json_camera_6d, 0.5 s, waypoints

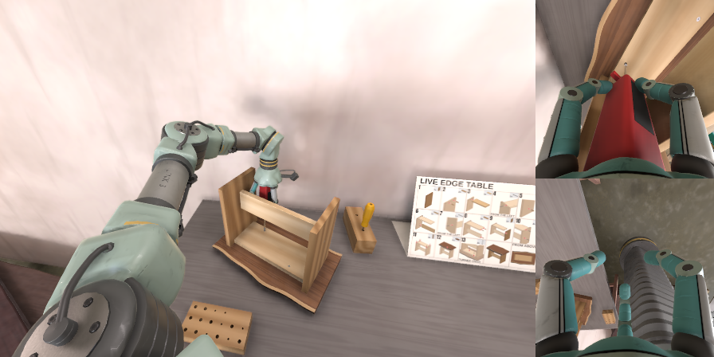R 567 308 140, 0 84 54, -71 38 -59, 60, tips 0 -38 147, 33 19 146, -32 19 146. L -1 87 801, -3 86 51, 44 47 -77, 39, tips 0 24 145, 18 -18 145, -32 -9 145. Base. Head 45 33. Camera 1553, 0 -84 -54
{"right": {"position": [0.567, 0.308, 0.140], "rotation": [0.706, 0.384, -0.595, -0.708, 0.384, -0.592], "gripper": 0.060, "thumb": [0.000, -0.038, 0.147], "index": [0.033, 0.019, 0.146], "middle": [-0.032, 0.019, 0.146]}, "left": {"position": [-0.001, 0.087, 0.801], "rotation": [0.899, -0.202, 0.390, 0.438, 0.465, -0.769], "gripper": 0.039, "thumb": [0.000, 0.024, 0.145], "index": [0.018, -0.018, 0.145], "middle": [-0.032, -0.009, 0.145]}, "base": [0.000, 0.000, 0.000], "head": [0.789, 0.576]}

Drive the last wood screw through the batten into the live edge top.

{"right": {"position": [0.567, 0.307, 0.142], "rotation": [0.706, 0.383, -0.596, -0.708, 0.383, -0.593], "gripper": 0.060, "thumb": [0.000, -0.038, 0.146], "index": [0.034, 0.020, 0.147], "middle": [-0.033, 0.019, 0.146]}, "left": {"position": [-0.003, 0.102, 0.809], "rotation": [0.904, -0.203, 0.376, 0.428, 0.458, -0.779], "gripper": 0.024, "thumb": [0.000, -0.008, 0.126], "index": [-0.018, 0.010, 0.113], "middle": [0.016, 0.009, 0.114]}, "base": [0.000, 0.000, 0.000], "head": [0.789, 0.576]}
